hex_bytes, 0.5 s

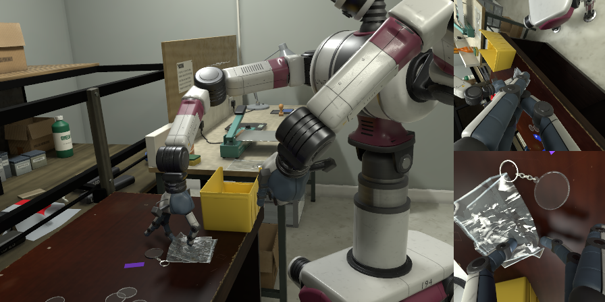R -161 554 1062, 0 100 0, -88 0 47, 39, tips 0 -30 145, 23 100 132, 0 26 146, -23 101 130. L 78 341 793, -16 74 65, 17 67 -72, 0, tips 0 -25 136, 23 -9 156, 0 -33 156, -23 -9 156. Camera 1292, -2 28 96, 100 6 0

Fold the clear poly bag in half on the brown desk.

7F68107FE800800800C588008407FE8007FA8018007DA7FA8008067FA800800800800800800FFF800800800800800800800800800800800800
